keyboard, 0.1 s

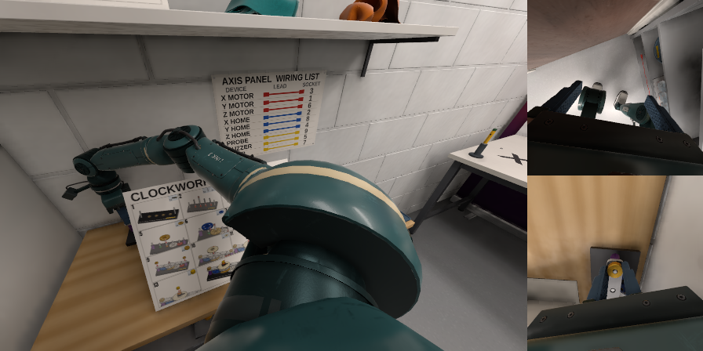R -448 455 420, 0 100 0, -64 0 77, 24. L -284 648 -115, -8 99 8, 18 -7 98, 110. Base. Head -72 34. Camera 1313, 0 57 82, 100 0 0

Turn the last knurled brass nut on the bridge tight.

R> e9 x24
